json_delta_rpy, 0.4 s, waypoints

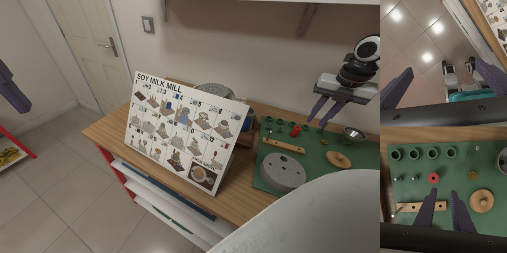R 273 -653 132, 7 -13 -99, -90 -44 0, 28. L 416 146 373, 0 0 -100, 0 -100 0, 128. Base. Head -30 43. Camera 142 -42 493, 63 -37 -68, -50 -87 0

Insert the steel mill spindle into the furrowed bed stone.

{"right": {"position": {"x": -9.4, "y": -130.2, "z": -33.8}, "rotation": {"roll": -10.4, "pitch": -4.9, "yaw": -25.5}}, "left": {"position": {"x": 0.1, "y": 0.0, "z": 0.1}}}
